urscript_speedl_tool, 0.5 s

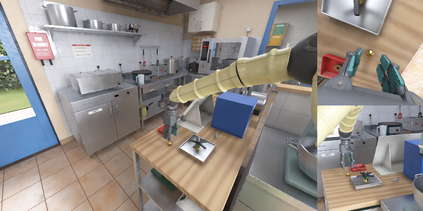R 70 470 602, 1 100 0, -63 1 -77, 50. Base. Camera 550, 0 42 91, 100 0 0

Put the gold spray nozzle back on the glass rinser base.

speedl(in_tool([-0.003, 0.000, 0.018, 0.00, 0.00, 0.00]), a=5)
rq_move(141)
set_base([0.000, 0.000, 0.000])
